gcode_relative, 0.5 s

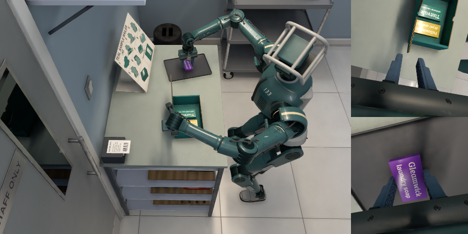R 498 -398 33, 0 0 -100, 96 28 1, 51. L 560 212 228, 3 -45 -89, -100 -8 1, 28. Base. Camera 517 1005 1438, 3 -58 -82, -100 -3 -1

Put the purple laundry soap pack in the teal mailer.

T1 G91 G1 X-4.7 Y59.6 Z51.2 A-0.1 B-0.1 C23.6 S43.4
